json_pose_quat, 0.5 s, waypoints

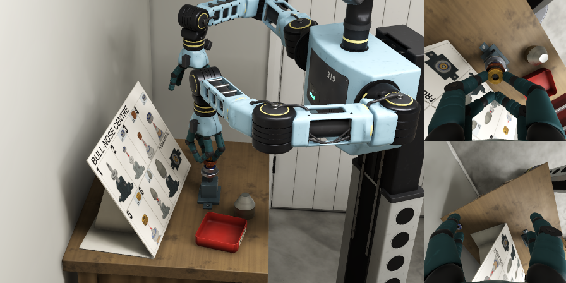R 342 -378 200, 0 0 -100, -65 76 0, 112, tips 19 -66 131, 19 66 131, -19 66 131, -19 -66 131. L 396 -110 138, 0 0 -100, -40 92 0, 19, tips 18 18 130, 19 -17 131, -19 -6 127, -19 5 126. Base. Camera 895 1344 1108, -29 -81 -52, -95 33 2
{"right": {"position": [0.342, -0.378, 0.200], "rotation": [0.002, 0.346, -0.938, -0.001], "gripper": 0.112, "thumb": [0.019, -0.066, 0.131], "index": [0.019, 0.066, 0.131], "middle": [-0.019, 0.066, 0.131], "ring": [-0.019, -0.066, 0.131]}, "left": {"position": [0.396, -0.110, 0.138], "rotation": [0.000, -0.203, 0.979, 0.002], "gripper": 0.019, "thumb": [0.018, 0.018, 0.130], "index": [0.019, -0.017, 0.131], "middle": [-0.019, -0.006, 0.127], "ring": [-0.019, 0.005, 0.126]}, "base": [0.000, 0.000, 0.000]}

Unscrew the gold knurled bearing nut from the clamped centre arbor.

{"right": {"position": [0.342, -0.377, 0.200]}, "left": {"position": [0.382, -0.099, 0.138], "rotation": [0.000, -0.638, 0.770, 0.003], "gripper": 0.004, "thumb": [0.018, 0.002, 0.124], "index": [0.019, 0.010, 0.118], "middle": [-0.019, 0.006, 0.120], "ring": [-0.019, -0.008, 0.119]}}
